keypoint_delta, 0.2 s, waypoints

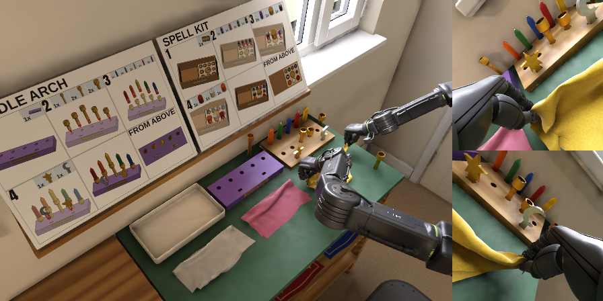R 487 1044 1047, -2 100 2, -65 -3 76, 0, tips 12 38 104, 18 43 106, 3 41 107, -11 38 102, -24 40 92. L 301 1048 888, -2 100 3, 65 3 -76, 0, tips 13 -34 105, 18 -42 105, 3 -39 105, -10 -38 102, -24 -39 92. Base. Camera 1091, 0 72 70, 100 0 0

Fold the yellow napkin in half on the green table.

R489510515500499497500500497t507538473i496475486m503484490r500500500l500500500 L486510515505499497505500497t507459471i496525485m502512492r500500500l500500500 B500500500
